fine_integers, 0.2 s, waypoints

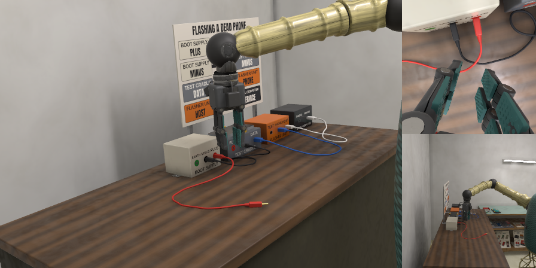R 716 -124 98, -1 0 -100, -39 -92 1, 32. Base. Camera -106 685 400, 74 -63 -24, -67 -74 -8
71639,-12389,9796,30725,-6276,-116,3201,0,0,0

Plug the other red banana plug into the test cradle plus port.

69232,-10752,9908,29628,-10305,-118,3203,13,0,4
